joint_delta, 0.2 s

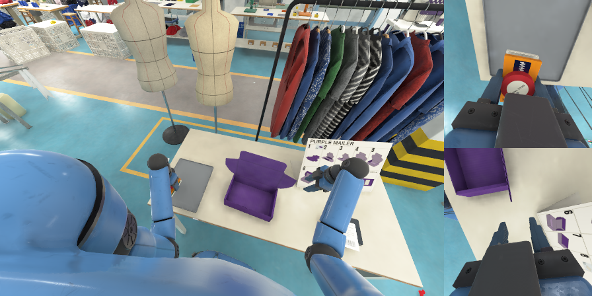R joints 11 20 97 20 -113 -92, 555 -238 198, 11 30 -95, 99 -4 10, 44. L joints 32 -3 115 0 -109 -35, 364 394 121, 3 2 -100, -6 -100 -2, 54. Torso joints 781. Camera 102 26 882, 59 21 -78, 33 -94 0

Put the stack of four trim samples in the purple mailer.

L441476535502484435490
